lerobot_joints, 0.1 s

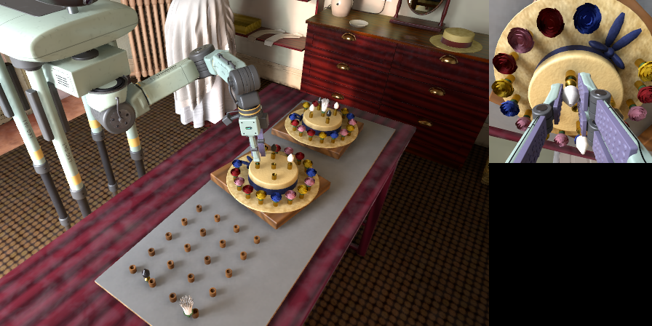R joints -75 103 72 109 -100 -98 -60, 683 156 954, 16 7 -99, -39 92 0, 17. Torso joints 600. Base. Camera 1152 -604 1639, -44 64 -63, 82 57 1
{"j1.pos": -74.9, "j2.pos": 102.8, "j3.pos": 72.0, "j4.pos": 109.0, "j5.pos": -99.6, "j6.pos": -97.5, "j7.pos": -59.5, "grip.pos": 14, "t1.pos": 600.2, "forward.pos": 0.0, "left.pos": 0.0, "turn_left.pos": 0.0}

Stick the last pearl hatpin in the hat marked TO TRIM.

{"j1.pos": -75.0, "j2.pos": 102.3, "j3.pos": 72.5, "j4.pos": 109.4, "j5.pos": -99.0, "j6.pos": -97.1, "j7.pos": -59.7, "grip.pos": 10, "t1.pos": 600.2, "forward.pos": -0.1, "left.pos": -0.1, "turn_left.pos": 0.0}
